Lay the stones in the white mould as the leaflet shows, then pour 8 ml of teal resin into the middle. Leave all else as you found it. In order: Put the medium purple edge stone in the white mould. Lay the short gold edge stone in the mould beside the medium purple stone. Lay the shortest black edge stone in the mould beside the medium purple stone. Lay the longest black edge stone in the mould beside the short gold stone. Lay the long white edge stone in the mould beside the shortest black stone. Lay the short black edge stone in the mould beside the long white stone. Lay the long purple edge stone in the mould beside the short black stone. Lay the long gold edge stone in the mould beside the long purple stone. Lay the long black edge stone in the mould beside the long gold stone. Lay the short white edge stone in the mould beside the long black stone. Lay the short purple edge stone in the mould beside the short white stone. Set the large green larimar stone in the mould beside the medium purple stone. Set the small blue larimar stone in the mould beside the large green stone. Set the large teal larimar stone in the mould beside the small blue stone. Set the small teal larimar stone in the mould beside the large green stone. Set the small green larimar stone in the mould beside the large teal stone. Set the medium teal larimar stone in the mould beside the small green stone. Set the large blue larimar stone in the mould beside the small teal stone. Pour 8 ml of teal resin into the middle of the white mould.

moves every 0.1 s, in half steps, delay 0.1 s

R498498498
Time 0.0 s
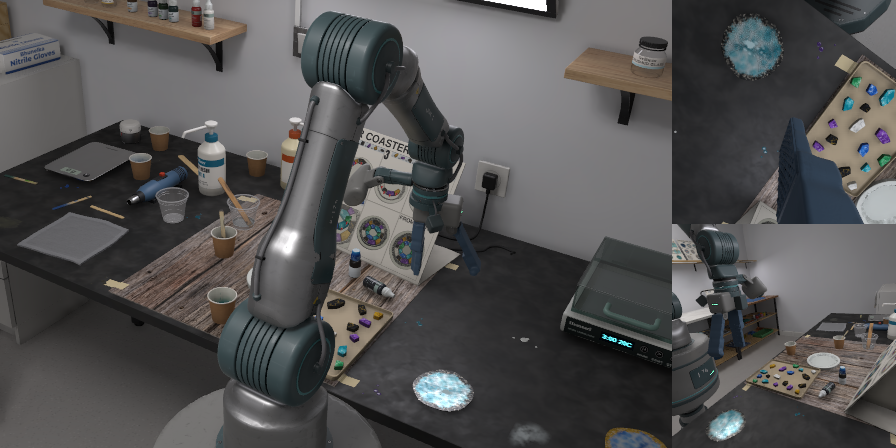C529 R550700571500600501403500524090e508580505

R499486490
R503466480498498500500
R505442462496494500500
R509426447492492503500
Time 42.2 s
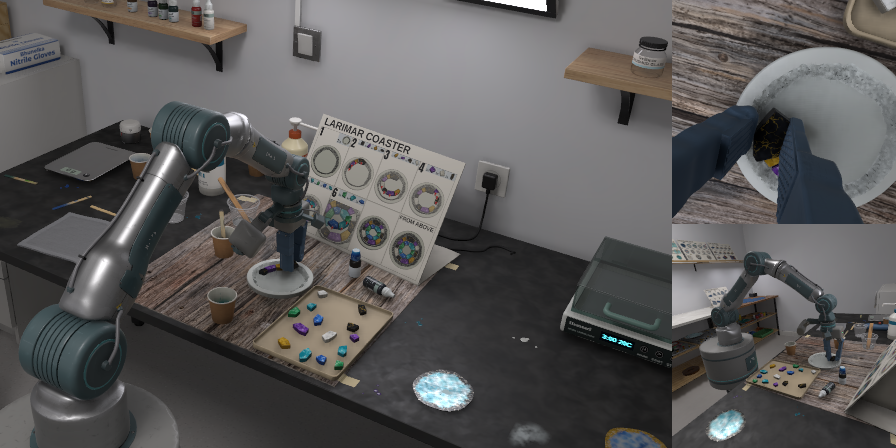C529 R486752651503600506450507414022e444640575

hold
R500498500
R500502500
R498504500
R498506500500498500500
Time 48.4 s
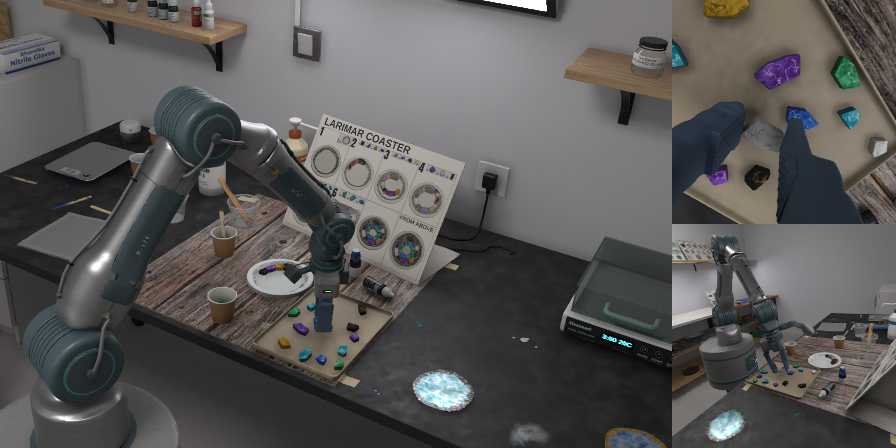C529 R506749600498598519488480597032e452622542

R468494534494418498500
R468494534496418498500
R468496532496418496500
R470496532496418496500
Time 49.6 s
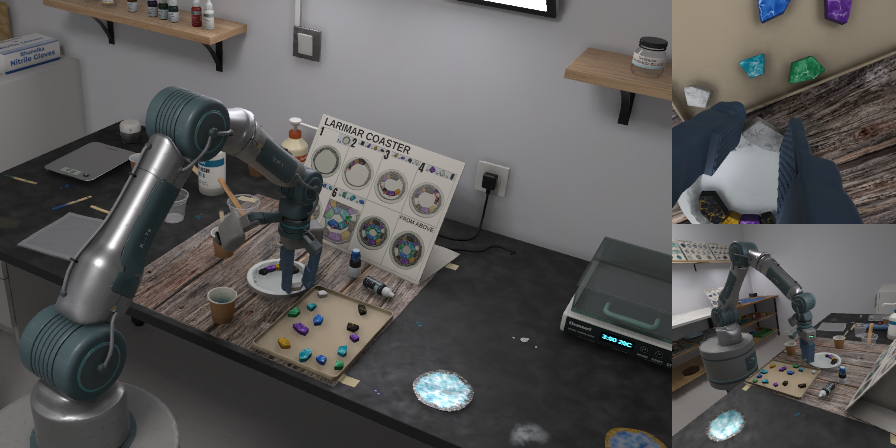C529 R487748623496600498410496456032e445628560

R468500532506418494500
R470500534506418496500
R470502534506418498500
R470502534508418497500
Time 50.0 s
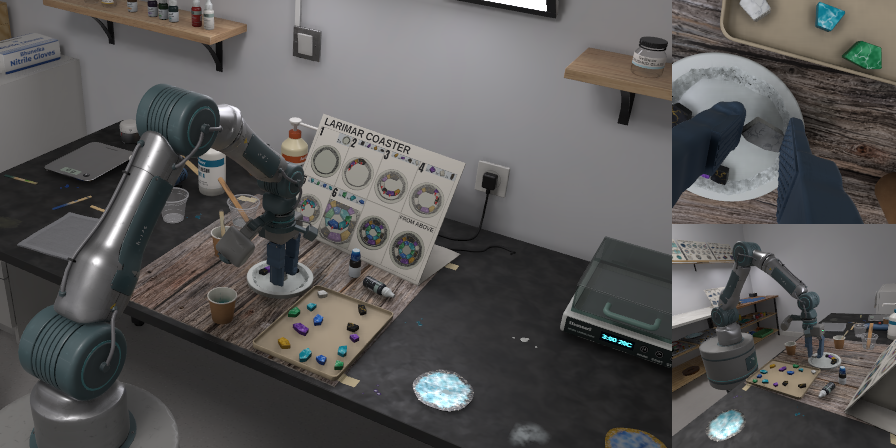C529 R481749631500600501453501412032e441628563

R470502532508420497500
R472502528508428499500
R478504526506440502500
R483502519504454502500
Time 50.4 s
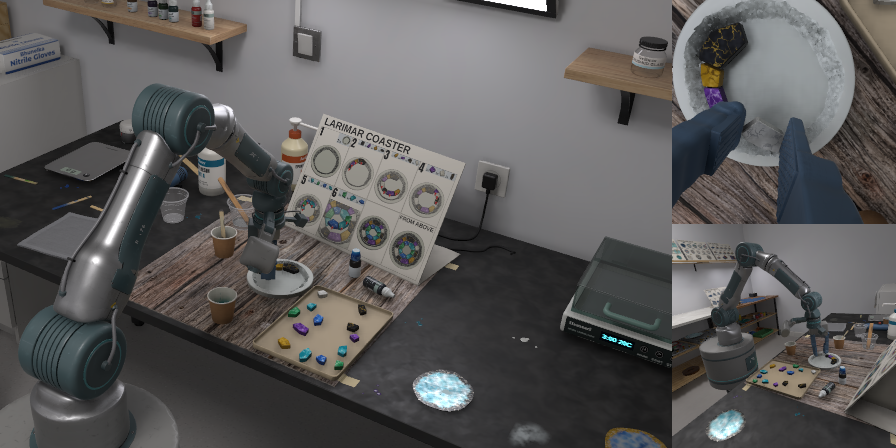C529 R475750638499600507509507401032e438629566

R487502513504466500500
R490502505504480500500
R494502500502490500500
R498500500500494500500
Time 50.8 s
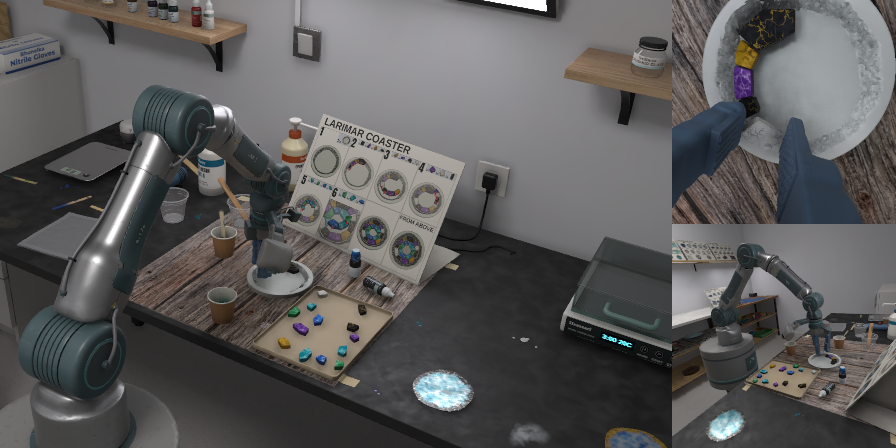C529 R472751640497600509531509405032e438630567

hold
hold
hold
hold
R500496496500498500500
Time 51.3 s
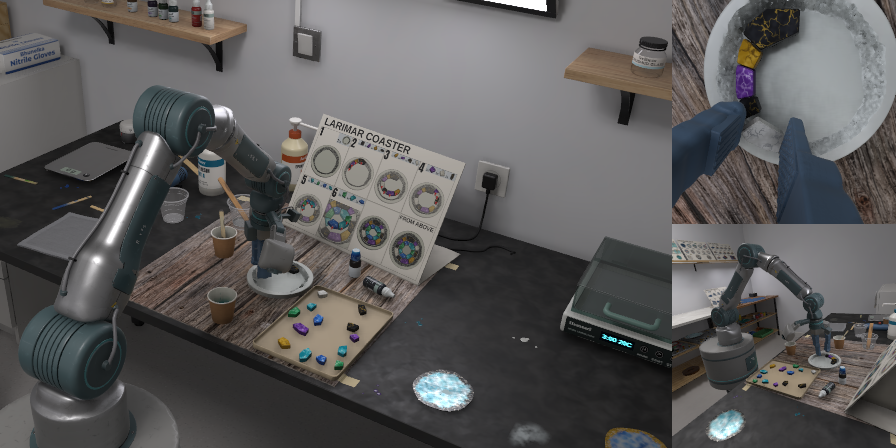C529 R472751640497600508533509406032e438630567

R502498494500496500500
R502504494
R500508496
R500508498
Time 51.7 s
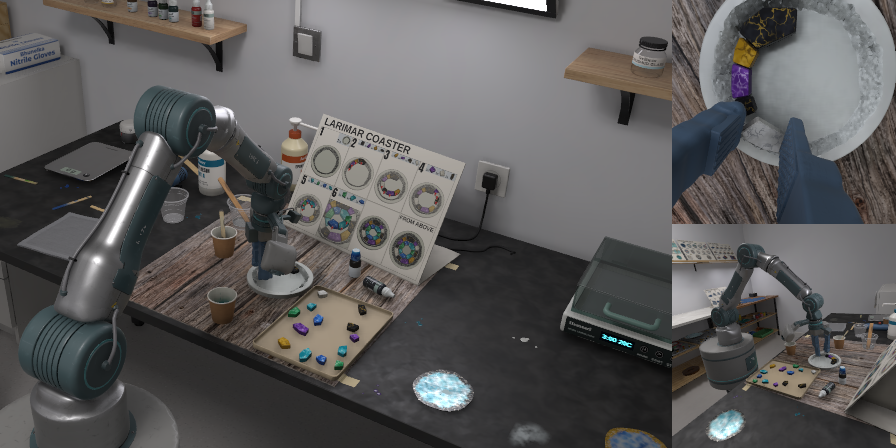C529 R473752640497600508535509407032e439630567

R498506498
R498504500
hold
R498498502
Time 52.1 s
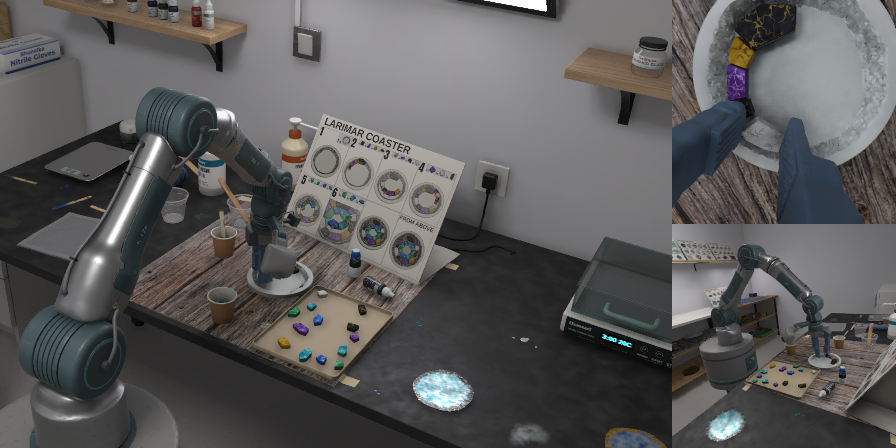C529 R473754640497600508534509407032e439631568

R498498502
R498498502
R498498502
hold
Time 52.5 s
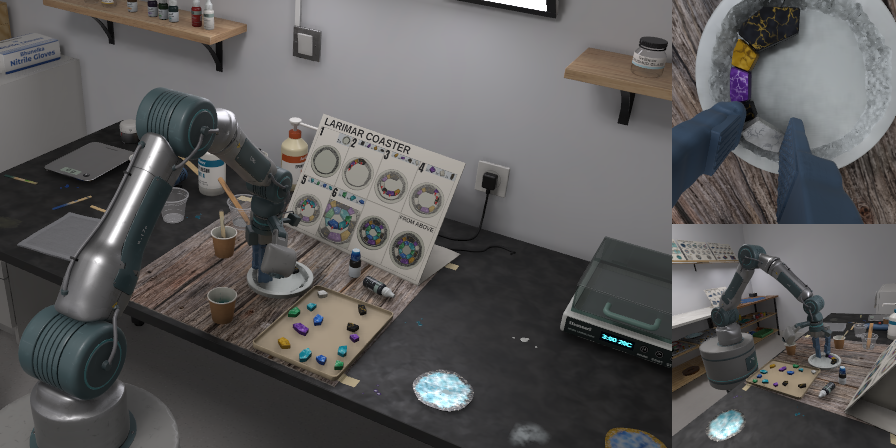C529 R473754640497600508534509407032e439632568

R498500498500500500514
R498498498500500500504
hold
R500484498
